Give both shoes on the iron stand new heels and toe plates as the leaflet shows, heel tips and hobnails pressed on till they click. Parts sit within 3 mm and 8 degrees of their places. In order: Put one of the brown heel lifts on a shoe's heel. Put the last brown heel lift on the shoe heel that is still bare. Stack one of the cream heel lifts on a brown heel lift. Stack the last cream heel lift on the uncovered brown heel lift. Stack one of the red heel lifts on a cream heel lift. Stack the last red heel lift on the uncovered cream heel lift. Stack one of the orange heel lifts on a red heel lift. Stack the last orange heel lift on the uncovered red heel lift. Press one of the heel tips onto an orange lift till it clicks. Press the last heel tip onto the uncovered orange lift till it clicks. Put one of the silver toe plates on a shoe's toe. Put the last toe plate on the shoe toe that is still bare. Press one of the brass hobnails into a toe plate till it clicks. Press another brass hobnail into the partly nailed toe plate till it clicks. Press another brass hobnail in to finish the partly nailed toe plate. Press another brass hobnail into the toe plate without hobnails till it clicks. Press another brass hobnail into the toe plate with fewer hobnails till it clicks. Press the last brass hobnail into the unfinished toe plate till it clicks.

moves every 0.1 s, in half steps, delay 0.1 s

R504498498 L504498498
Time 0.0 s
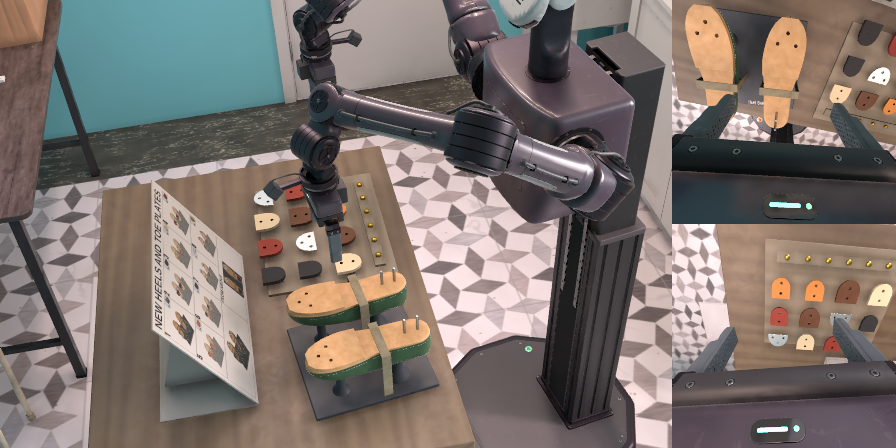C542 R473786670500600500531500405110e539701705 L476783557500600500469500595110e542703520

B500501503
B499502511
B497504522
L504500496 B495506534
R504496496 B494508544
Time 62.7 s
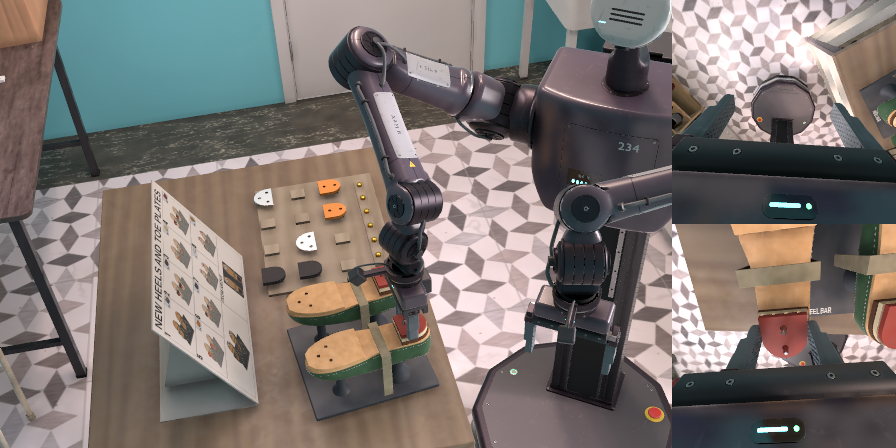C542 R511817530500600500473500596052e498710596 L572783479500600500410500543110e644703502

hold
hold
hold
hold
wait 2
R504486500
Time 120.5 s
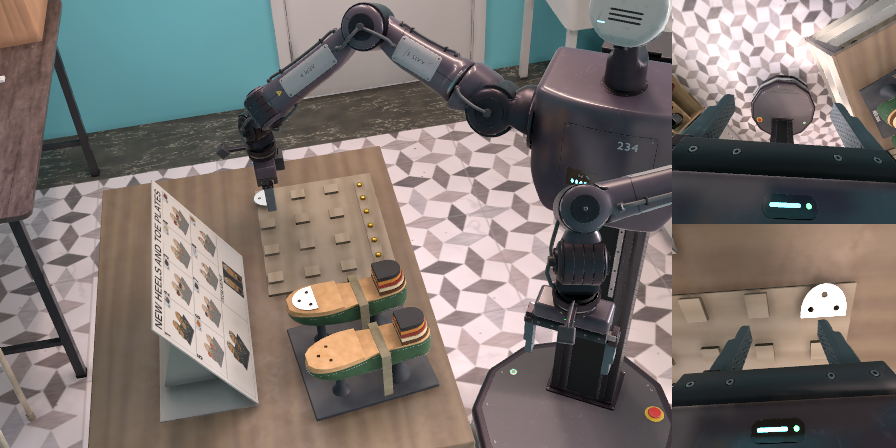C542 R437838655501600500484500599075e503724647 L572783479500600500410500543110e644704502

R488516555
R494508534
R499502514
hold
hold
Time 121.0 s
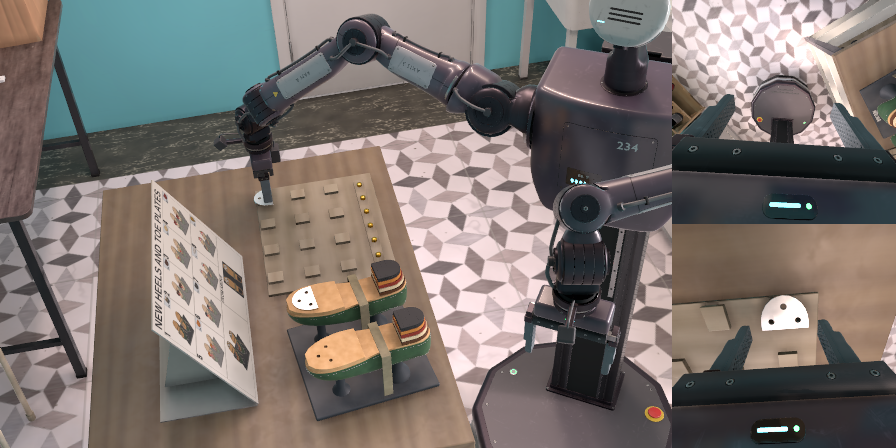C542 R434842666500600500485500599075e500731647 L572783479500600500410500543110e645704502

hold
R504504502
R504512502
R502520502
R502522502
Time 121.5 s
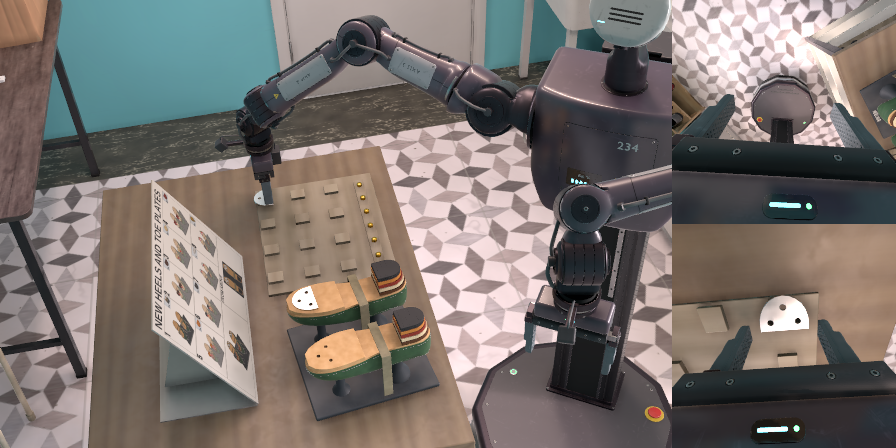C542 R434844666500600500485500599075e500732647 L572783479500600500410500543110e644704502

R502520502
R502514500
hold
hold
hold
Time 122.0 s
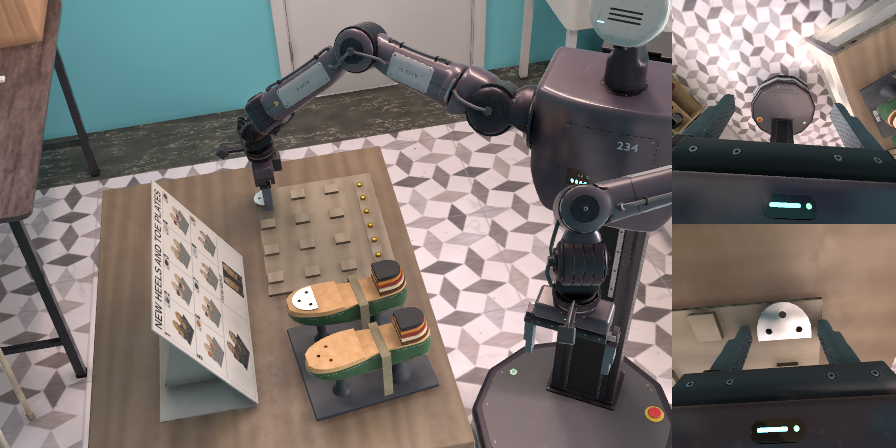C542 R434848666500600500485500599075e499735646 L572783479500600500410500543110e645704502

R504498500500500500475
hold
hold
hold
hold
hold
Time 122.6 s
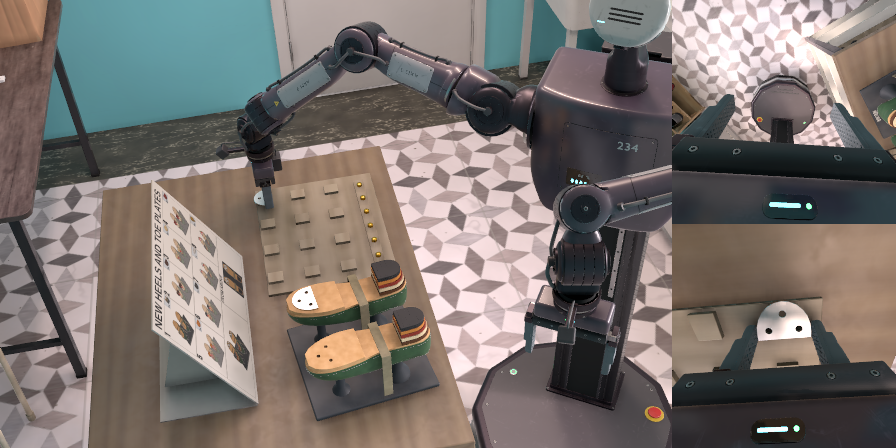C542 R434848666500600500485500599061e499735646 L572783479500600500410500543110e645704502

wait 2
R502486502
R504470498
R509452485
R514442467
R522438441498498500500
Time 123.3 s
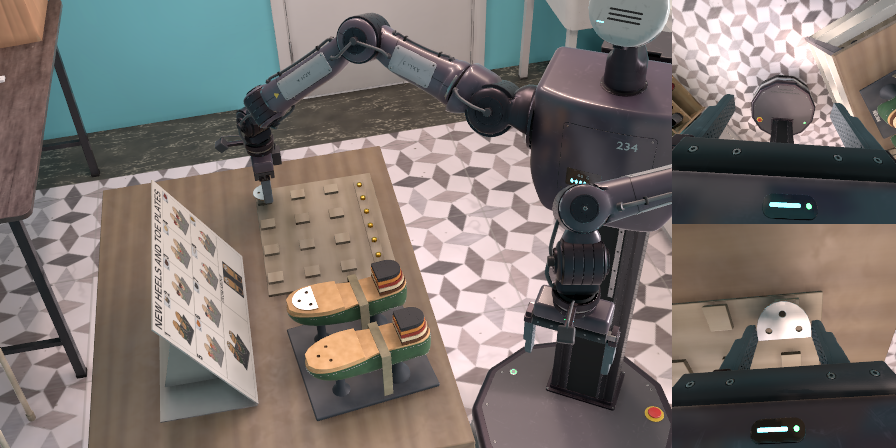C542 R435841664500600500485500599061e501730647 L572783479500600500410500543110e645704502

R529444422
R534452412500498500500
R534458410500498498500
R534462408500498498500
R535464406498498500500e512482501
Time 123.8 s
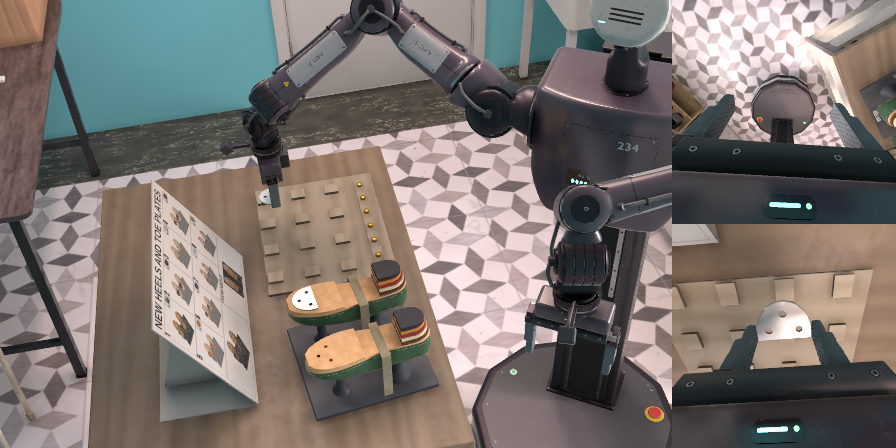C542 R442827641500600500483500599061e508716647 L572783479500600500410500543110e644704502

R535466404498496500500e508488501
R535468404
R537470406
R537472404500498500500
R535472404500496500500
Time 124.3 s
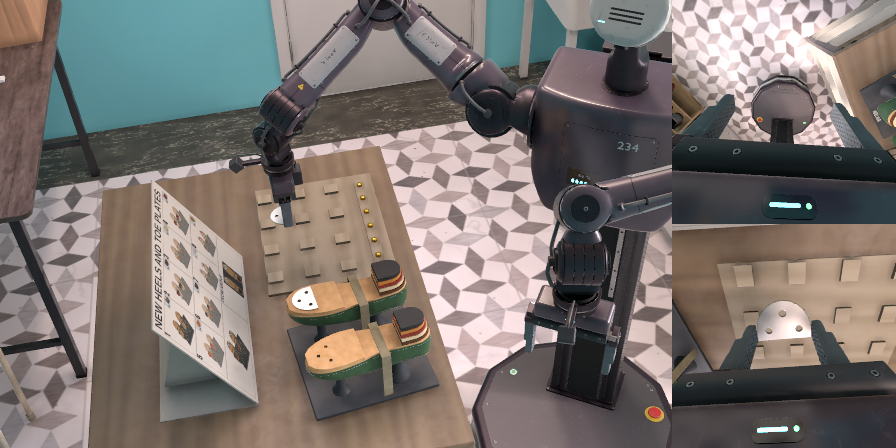C542 R451819614500600500481500598061e510711646 L572783479500600500410500543110e644703502

R535472404
R535472404
R537474404500498500500
R537476404
R535478404498496500500
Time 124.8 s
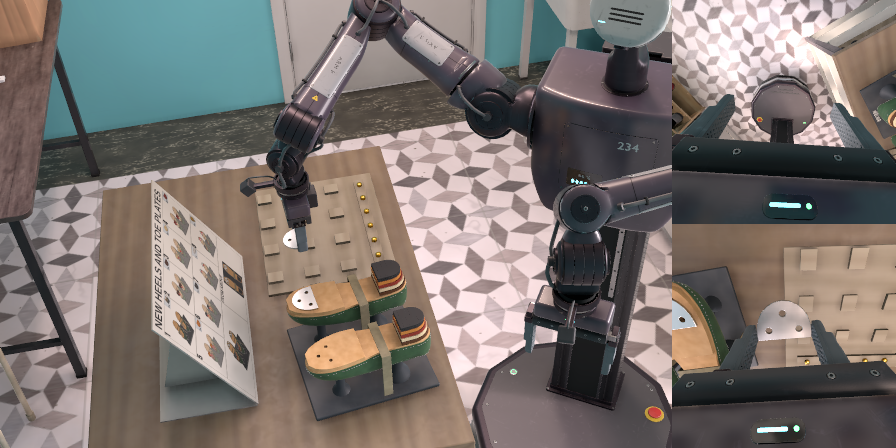C542 R460812587500600501478499598061e506713642 L572783479500600500410500543110e644703502

R535480404e470506446
R535482402e477488430
R537486400500498500500e479486422
R537488400e484486417
R535494400498498500500e490484413
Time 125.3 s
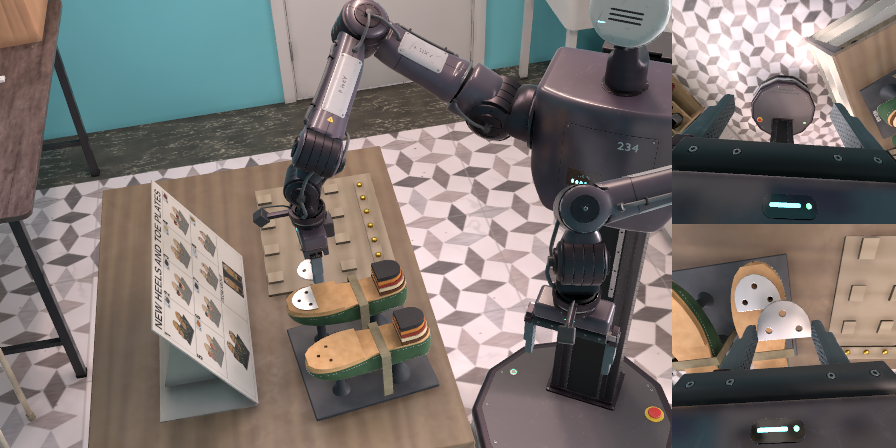C542 R469807560500600501476499597061e499713626 L572783479500600500410500543110e644703502

R535500400498496500500e492492411
R537508402e496498408
R535514404498498500500
R532518410498498500500
R529518422498496500500
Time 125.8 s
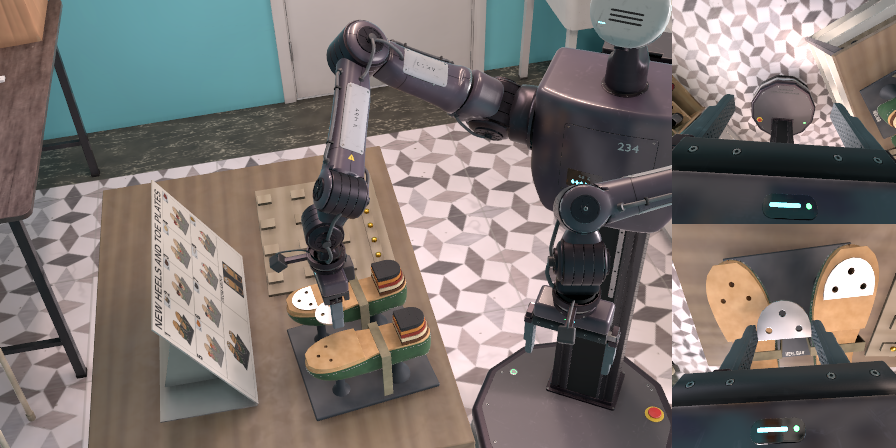C542 R478810532500600501474499597061e497710602 L572783479500600500410500543110e644703502

R522512443
R512506467
R507500488
hold
hold
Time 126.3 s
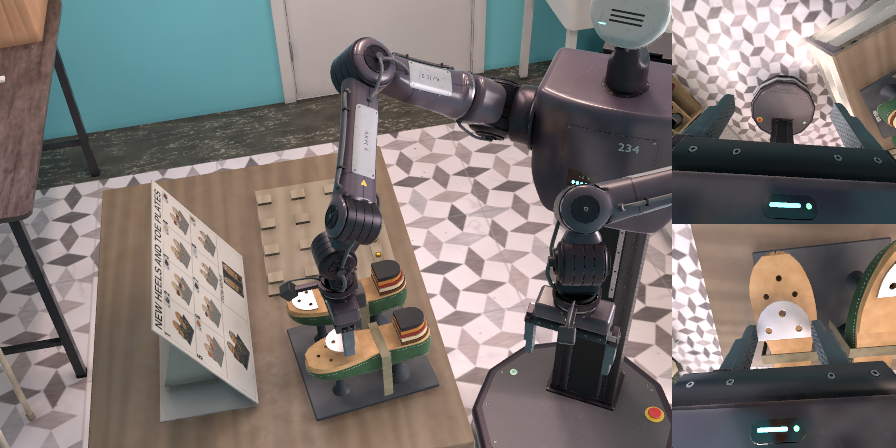C542 R482813521500600500473500596061e499711589 L572783479500600500410500543110e645703502

R502498500
R500498500
R494500498
R484504497
R476510494
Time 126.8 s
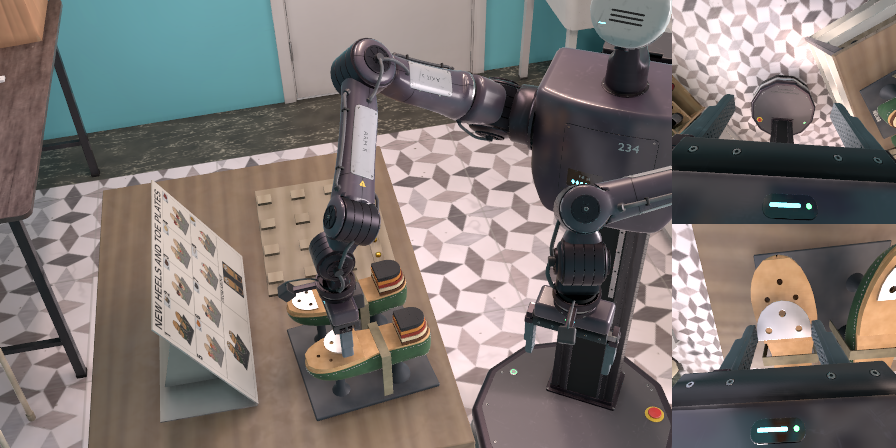C542 R480813520500600500473500596061e499711589 L572783479500600500410500543110e644703502

R472514492
R478516494
R486514495
R496510500
R502508502
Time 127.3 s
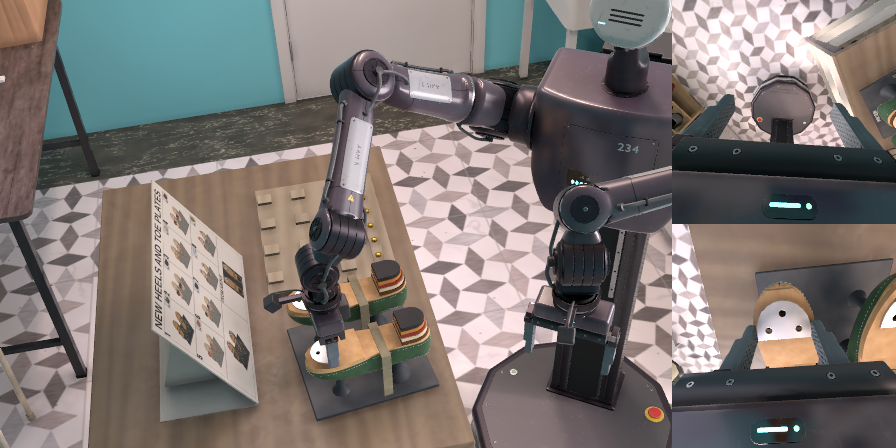C542 R474818519501600500473500596061e499714584 L572783479500600500410500543110e644703502

hold
hold
hold
R502500500
R502502500500500500511
hold
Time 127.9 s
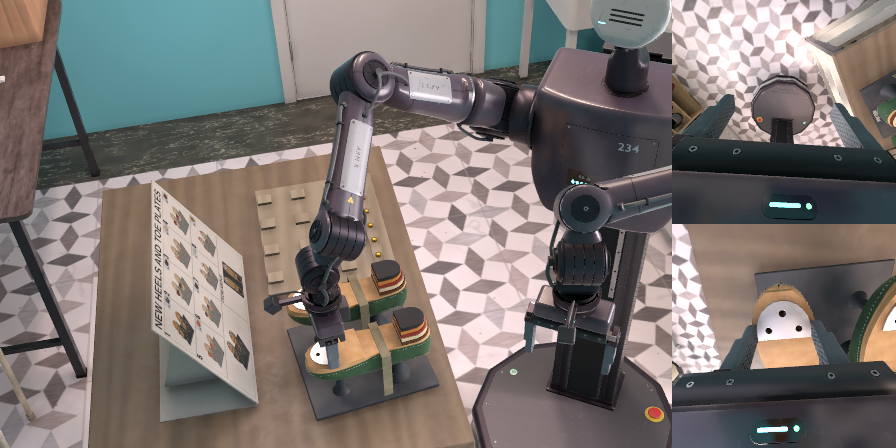C542 R474819519500600500473500596061e499715584 L572783479500600500410500543110e645703502

hold
hold
hold
hold
R504486504
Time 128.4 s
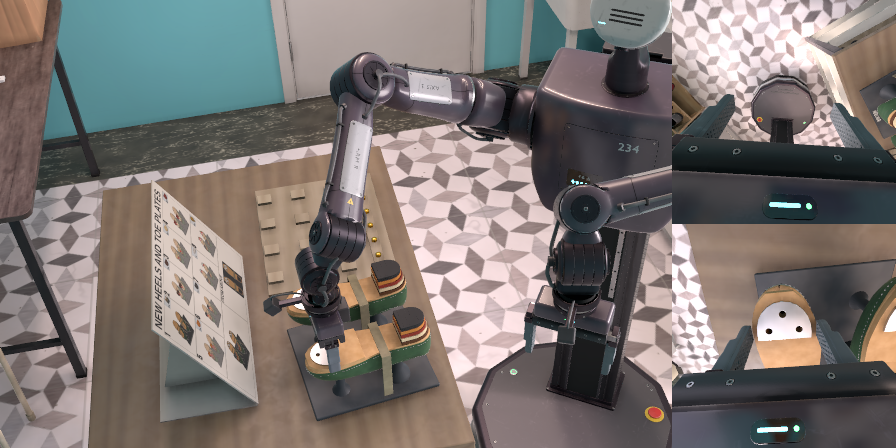C542 R474819519501600500473500596072e499715584 L572783479500600500410500543110e644703502

R503470508
R506456528
R508448553500500502460
R509452577500500502460
R511464597500500500460
